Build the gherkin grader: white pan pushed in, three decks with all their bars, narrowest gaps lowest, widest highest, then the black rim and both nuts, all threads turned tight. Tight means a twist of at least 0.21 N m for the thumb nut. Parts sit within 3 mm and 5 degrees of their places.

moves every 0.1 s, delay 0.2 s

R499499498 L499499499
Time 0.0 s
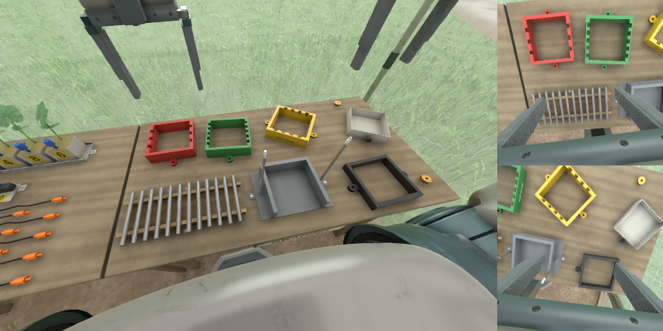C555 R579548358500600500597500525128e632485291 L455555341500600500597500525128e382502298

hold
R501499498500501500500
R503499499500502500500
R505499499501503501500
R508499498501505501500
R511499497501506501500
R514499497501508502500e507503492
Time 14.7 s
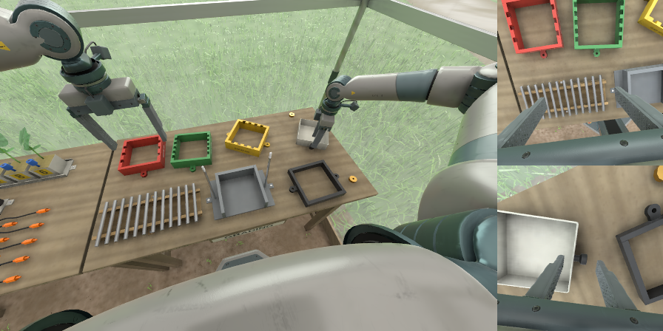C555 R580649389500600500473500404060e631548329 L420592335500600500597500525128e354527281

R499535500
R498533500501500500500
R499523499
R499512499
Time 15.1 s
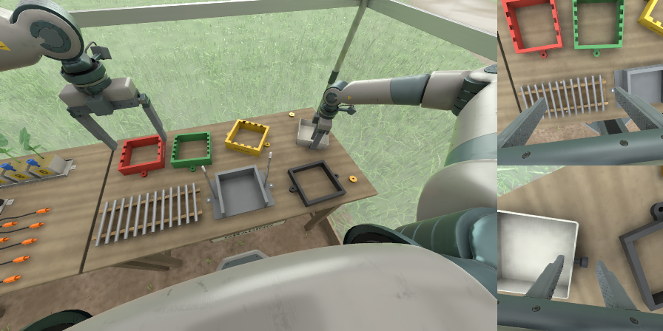C555 R579657389500600499473499404060e629552331 L420592335500600500597500525128e354527281

hold
hold
hold
hold
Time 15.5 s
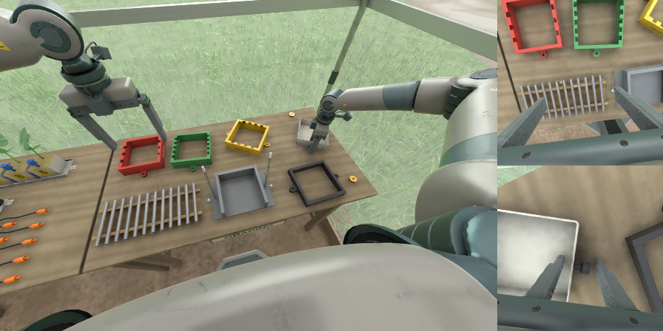C555 R579662389500600500473500404060e628553332 L420592335500600500597500525128e354527281

hold
R500499498500500500460
R500499498500500500460
R500499498500500500460
R500499499500500500490
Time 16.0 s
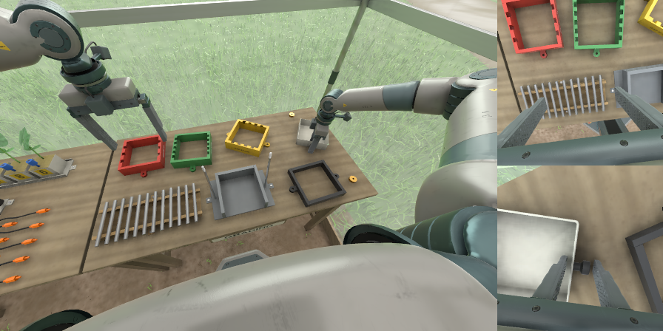C555 R579662389500600500473500404033e628554332 L420592335500600500597500525128e354527281

R500497499500500500490
R500492499500500500490
R497484498500499500500
R484473492501497500500e498485503
R469466484501495500500e496483504
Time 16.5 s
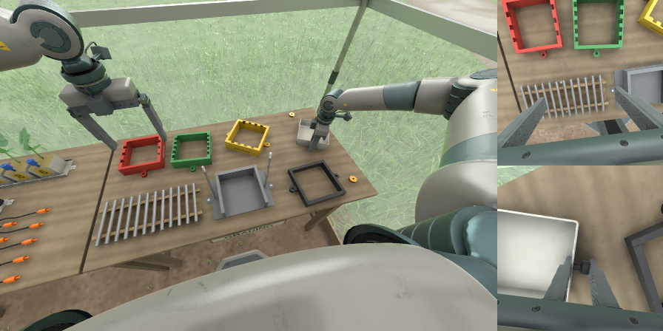C555 R579661389500600500473500404030e628553332 L420592335500600500597500525128e354527281

R455464475501493499500e492482507
R447467470500491499500e487486511
R442470468500490500500e480487516
R440472468500490500500e477488518
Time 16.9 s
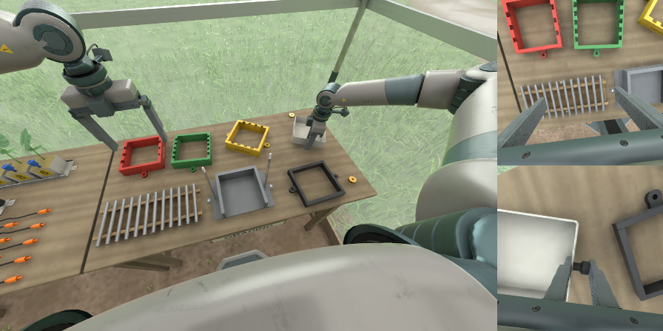C555 R567652383500600500479500402030e627549333 L420594335500600500597500525128e354527281

R441473467500490500500e474487519
R441472467500490500500e470485521
R441472466500490500500
R440472467500490500500
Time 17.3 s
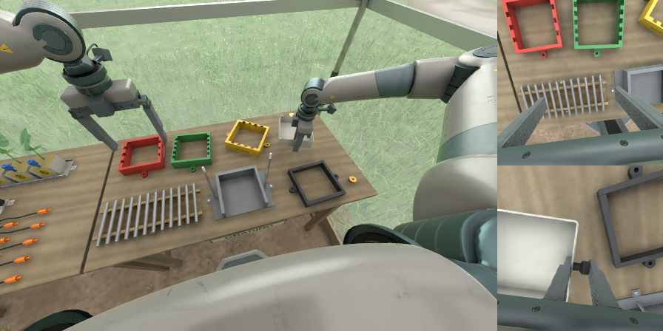C555 R551644374501600500489501401030e622545337 L420593335500600500597500525128e354527281

R441473467500490500500
R441473467500490501500e456485522
R441474466500490501500e454484521
R441476464500490501500e449485521
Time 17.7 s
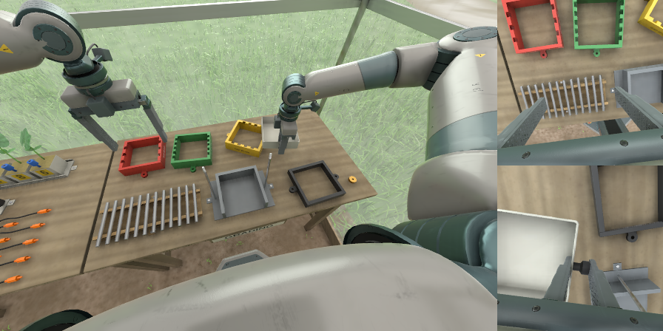C555 R530634363501600500502500400030e608539345 L420593335500600500597500525128e354527281

R443480460500490500500e447487520
R444484456500491500500e445490519
R447489452500491500500e443493517
R451493448500491501500e443495514
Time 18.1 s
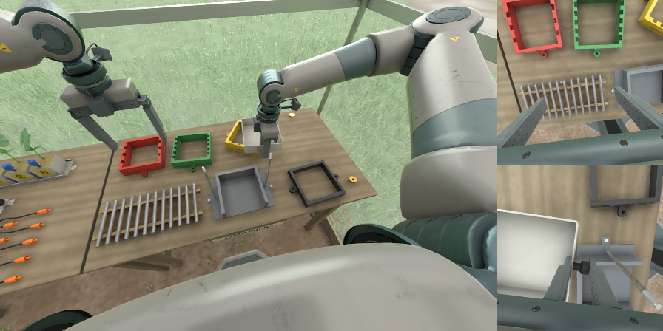C555 R511628351501600500513500401030e591534352 L420593335500600500597500525128e355527281

R458500443500491501500e446500512
R467505438500493501500e446504509
R480512435500494500500e453509508
R492517433e459514507
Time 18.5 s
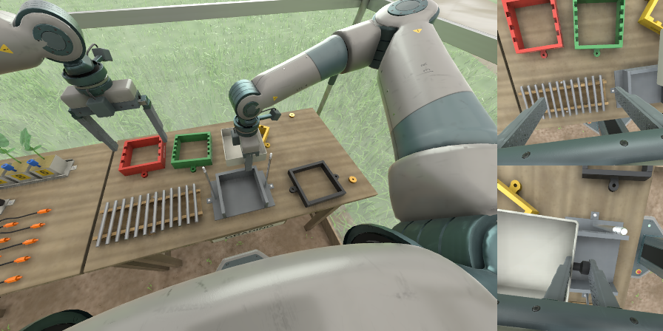C555 R498627336501600500521500402030e578533355 L420593335500600500597500525128e355527281

R504522433e466521506 L501499499
R511525434e468528505
R514528441e471533504
R512529452e474535503
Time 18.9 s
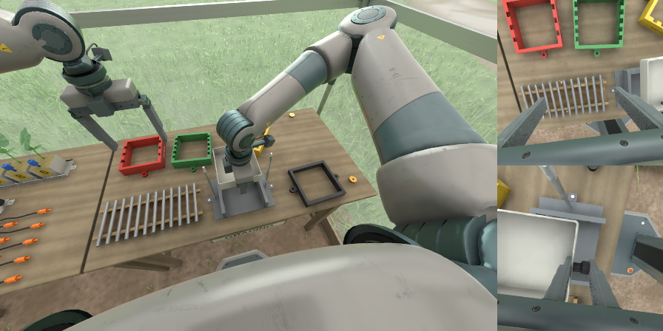C555 R496634313501600500525500403030e560539358 L420593335500600500597500525128e355527281

R509525468e483530502
R505520482e490523501
R503512492e497513501
R502506497e502506501
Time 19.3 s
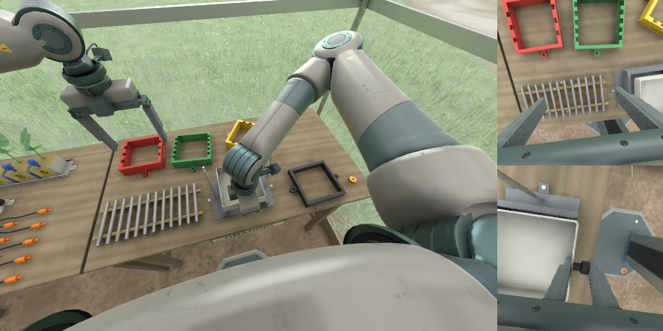C555 R499643301501600500525500403030e553549359 L420593335500600500597500525128e355527281

Re501501500
hold
R501499499501500501500
hold
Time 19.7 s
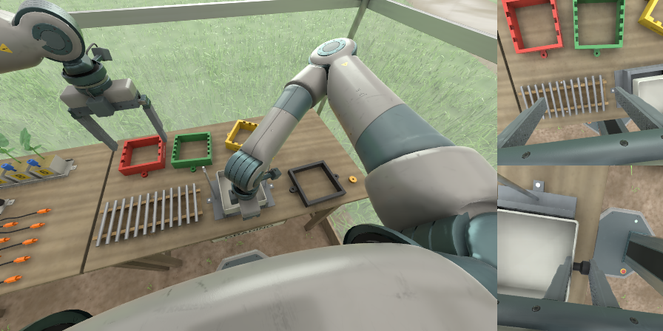C555 R499644300501600500525499403030e553551359 L420593335500600500597500525128e355527281

hold
hold
hold
hold
R501499500
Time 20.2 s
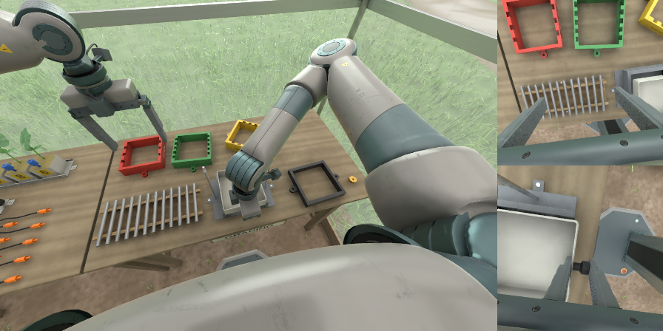C555 R499644300500600500525500403030e553551359 L420593335500600500597500525128e355527281

R502500501
hold
hold
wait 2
R501503499
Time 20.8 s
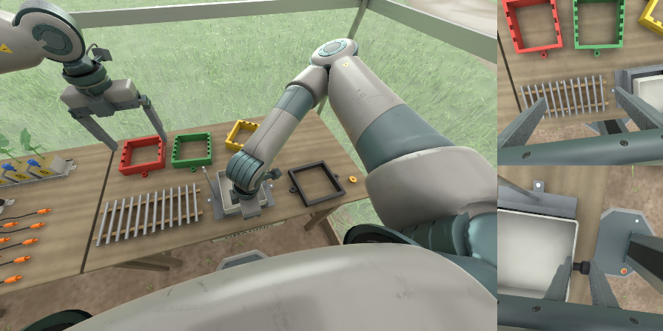C555 R499645300500600500525500403030e554551359 L420593335500600500597500525128e355527281

R501508499
R501516499
R501524499
R501530499
